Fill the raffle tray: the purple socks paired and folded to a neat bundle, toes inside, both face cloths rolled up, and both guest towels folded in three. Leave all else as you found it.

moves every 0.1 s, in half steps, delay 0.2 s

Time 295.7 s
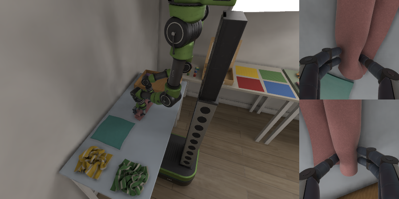C541 R491732511474596511411472536031t500474645i512522646m488523646e568637512 L473731468474596511589528464032t500526645i512477647m488477647e529637414

Rt500506499i500495499m500495499 Lt500494498i500506499m500505499
Rt500501501i500498500m500499501 Lt500494498m500506499
Rt500499502i500500501 Lt500497499m500504499
Lt500499500m500502500
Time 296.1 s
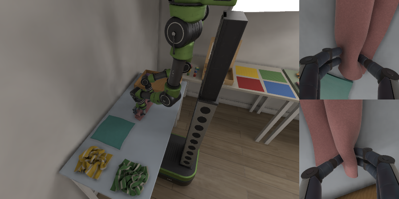C541 R491732510475596510411472536014t500484643i512514645m488516645e568637511 L473731467474596510589528464025t500522644i512480646m488479646e529637414

Rt500499501
Lt500501501i500499500
hold
Lt500501501m500499501
Li500500501
Rt500499500i500501500 Lt500501500
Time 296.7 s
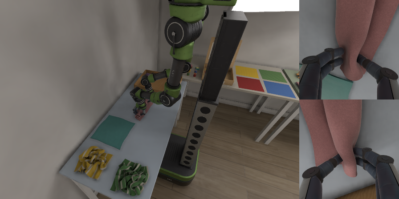C541 R491732510474596511411472536017t500482645i512515646m488516646e568637511 L473731467474596510589528464022t500521645i512481646m488482646e529637414

hold
Rm500501500 L502498500500500498500
R504498500498500496500t500497500i500504501m500504501 L502498500500498496500t500502501i500497500m500498500
R506498499497500494500t500492500i500510501m500510501 L504498500497498494500t500506501i500493500m500493500
R506498499t500490500i500513500m500512500 L506498499497498494500t500508501i500490500m500490500
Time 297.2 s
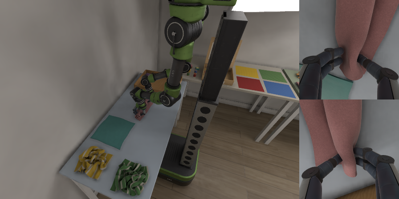C541 R491732510475596510411473536019t500480645i512516646m488517646e568637512 L473731467475596510589527464024t500522645i512481647m488481647e529637414

R506496499500500502500t500492500i500510500m500509500 L506498499t500506500
R506496497503500510500m500505500 L508498497500500500500
R508494497506500515500 L508496497502500502500
R510492497508500521500 L509496495502500504500t500501500
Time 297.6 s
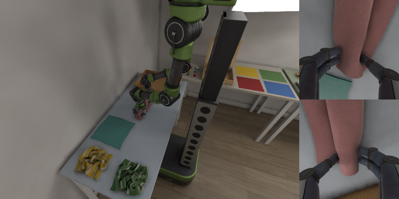C541 R491731510476597510410474536040t500471645i512528646m488528646e569637512 L474731467477597509590524465040t500529646i512472647m488471647e528637414

R508492497511500525500 L510496497502500504500
R508492497511498529500 L508496497501500506500
R508492497512500531500 L508496497501500506500
R510492497514500535500 L508496497503500508500
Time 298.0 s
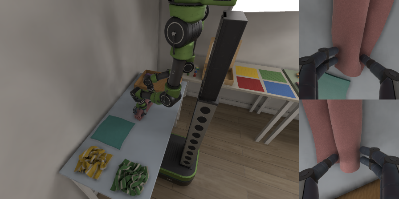C541 R492730510464592515414461534042t500470645i512529646m488529647e577637512 L475731467476596510590526465042t500530646i512471647m488470647e530637412

R511492495514500535500 L510496497505500511500
R515494492511498527500 L510496497505500511500
R519496492 L511496495
R521498492498500500500 L511498495
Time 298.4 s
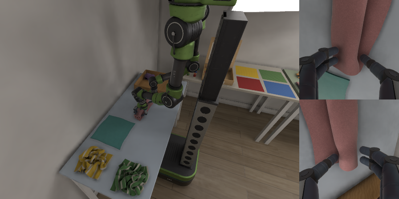C541 R493729510448582521423443530042t500470645i512529646m488529647e588636513 L476730466471595512588532465042t500530646i512471647m488470647e533637409

R523502491492500485500 L509500495500500498500
R519504492489500471500 L510502497497500492500
R515506494486500461500 L508502497494500487500
R511508495483500458500 L508502497494500485500
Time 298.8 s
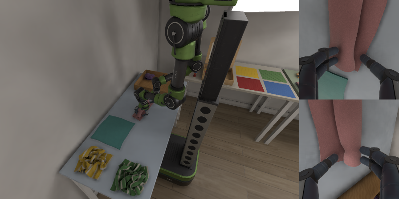C541 R497729508449583520423445531042t500470645i512529646m488529647e588636514 L478730466469594512588533466042t500530646i512471647m488470647e534637408

R508506497483500460500 L506502497494500485500
R506506497486500463500 L506502497494500487500
R504504498488500469500 L504502498495500489500
R504502498492500479500
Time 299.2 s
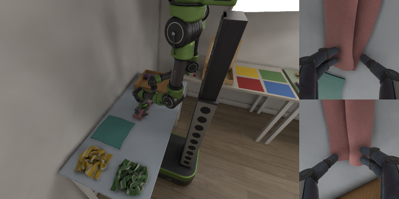C541 R499731507469594512412467535042t500470645i512529646m488529647e578637512 L479731465477597509590524465042t500530646i512471647m488470647e531637411

hold
hold
hold
hold
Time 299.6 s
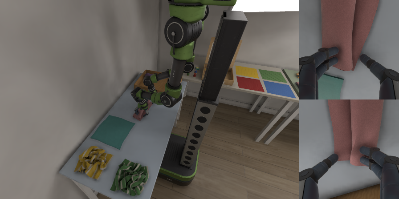C541 R500731507481598507409479536043t500470645i512529646m488529647e573637512 L479731465481598507591520464043t500530646i512471647m488470647e530637412

R500498500i500499500m500499500 Lt500499500i500501500m500501500
R496492502500500496500t500505500i500495500m500495500 L498492502500500496500t500494500i500506500m500506500
R492486503497500492500 L492486503497502492500
R485480506494500487500i500495500m500495500 L485480506496502486500t500494500i500506500m500506500
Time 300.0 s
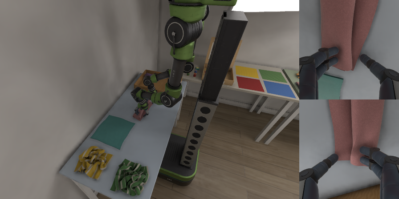C541 R500731507481598507409480536042t500470645i512529646m488529647e573637512 L479731465482598507591520464042t500530646i512471647m488471647e530637413

R477480509494500483500t500505500i500495500m500495500 L475480509494500483500t500499500i500501500m500501500
R463486514494500481500t500501500i500499500m500499500 L463486514492500481500t500494499i500504499m500504499
R454492517494502481500t500505499i500497499m500496499 L454492519492500481500t500498500i500503500m500503500
R446496520494500483500t500502500i500498500m500498500 L446496522492500483500t500494498i500505499m500505499
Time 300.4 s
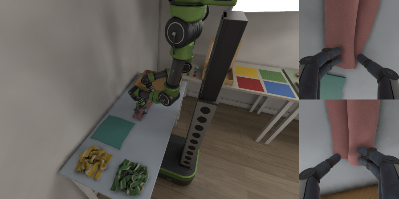C541 R497728508489599504408488536030t500476645i512522646m488523647e564637512 L477728466490599505592511463030t500524646i512477647m488476647e524636418

R444496522494500483500t500504499i500496499m500496499 L446496522494500485500t500501500i500501500m500501500
R454496517494500483500t500510497i500492498m500492498 L456498517494500485500t500501500
R467498514494500485500t500502500i500499500m500499500 L469498512494500487500t500502501
R483504508494500487500t500497501i500502501m500502501 L483504508495500489500
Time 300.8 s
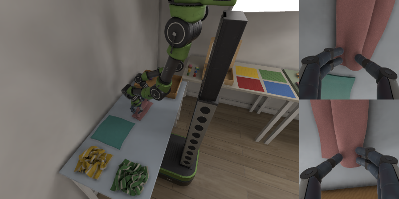C541 R488728512500600500407499537023t500480645i512519646m488519646e547633513 L468728470500600500593500463023t500520645i512481646m488480646e510632428

R490510503495500489500t500494502 L490510503497500492500
R496518500495500489500 L496520502497500494500
R496524500497500488500 L498524500497500494500
R498524502497500490500 L498524500
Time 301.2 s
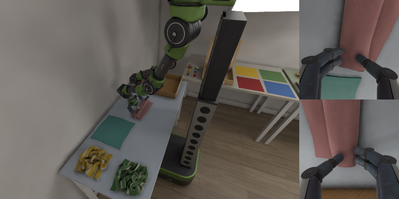C541 R484729513508600497407508537023t500479645i512519646m488519646e536629515 L464729471507600498593493463024t500522646i512480646m488480646e501628434

R500518502497500492500m500501500 L500520500498500496500
R502510500 L502514498
hold
hold
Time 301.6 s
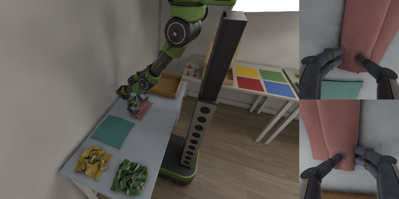C541 R484733513514599495408514537025t500478645i512520646m488520646e524622516 L464733472510599496592490463023t500521645i512480646m488480646e494623440

Rt500501500
Lt500502501
hold
Rt500507500i500492500m500492500 L504504498t500496500i500508500m500508500
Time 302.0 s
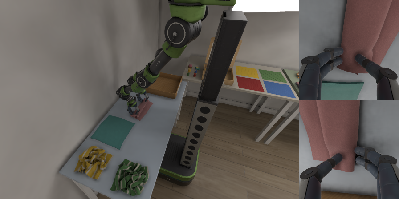C541 R484733513514599494408515537025t500478645i512520646m488521646e523622517 L464733472510599496592489463023t500520645i512480646m488480646e493622440

R506502499500500500500t500502500i500499500m500498500 L502504496500500498500i500509500m500510500
R506502497500500502500t500508497i500494498m500494498 L502504496502500500500i500505500m500505500
R508502497503500506500t500515494i500489496m500489496 L504504496502500504500t500501500i500505500m500505500
R510500497506500515500t500516494i500487496m500488496 L507502495503500512500t500494498i500504498m500504498
